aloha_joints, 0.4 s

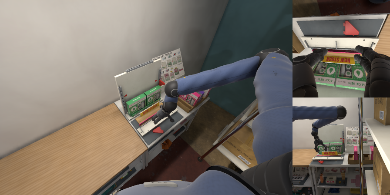R joints 88 50 -114 133 -67 -37 57, 584 -233 1027, 32 1 -95, -34 94 -11, 83, tips 0 -54 176, 15 52 178, -15 52 178. Torso joints 933. Base. Camera 135 -24 1750, 68 -14 -72, -20 -98 0
[1.535, 0.868, -1.990, 2.313, -1.168, -0.641, 0.996, 0.55, 0.000, -0.054, 0.176, 0.015, 0.052, 0.178, -0.015, 0.052, 0.178, 0.933, 0.000, 0.000, 0.000]

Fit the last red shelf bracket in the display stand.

[1.458, 0.715, -1.969, 2.044, -1.260, -0.156, 0.962, 0.55, 0.000, -0.054, 0.176, 0.015, 0.052, 0.178, -0.015, 0.053, 0.178, 0.931, 0.000, 0.000, -0.001]
